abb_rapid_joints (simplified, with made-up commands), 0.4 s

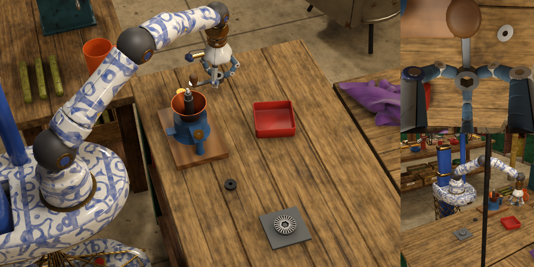R joints -21 51 13 63 -11 68 -28, 581 276 868, -2 -1 -100, 48 88 -1, 32, tips 0 -25 132, 21 12 132, -20 12 132. Torso joints 465. Base. Camera 179 -1192 2295, 15 66 -74, 96 -27 -5
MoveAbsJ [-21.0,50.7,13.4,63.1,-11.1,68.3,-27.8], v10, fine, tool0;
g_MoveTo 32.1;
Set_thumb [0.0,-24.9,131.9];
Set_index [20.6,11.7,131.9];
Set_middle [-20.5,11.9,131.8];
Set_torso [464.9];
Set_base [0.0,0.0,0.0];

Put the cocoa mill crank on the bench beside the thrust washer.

MoveAbsJ [-23.1,60.5,12.7,54.6,-11.8,66.5,-27.3], v200, fine, tool0;
g_MoveTo 17.5;
Set_thumb [0.0,-12.6,124.7];
Set_index [4.4,1.9,120.9];
Set_middle [-3.7,1.8,120.9];
